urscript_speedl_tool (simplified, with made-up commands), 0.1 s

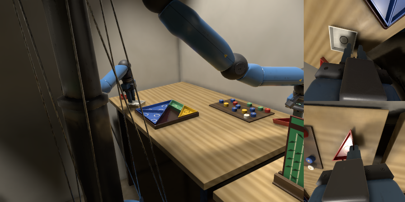R 604 460 878, 6 98 20, 66 12 -75, 2. L -169 427 1297, 6 99 10, -51 12 -85, 22. Base. Camera 485, -3 33 94, 100 9 0

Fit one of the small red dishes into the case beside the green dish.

right: speedl(in_tool([0.006, -0.036, -0.104, 0.00, -0.01, 0.05]), a=5)
right: rq_move(254)
left: speedl(in_tool([0.000, 0.000, 0.000, 0.00, 0.00, 0.00]), a=5)
left: rq_move(194)
set_base([0.000, 0.000, 0.00])
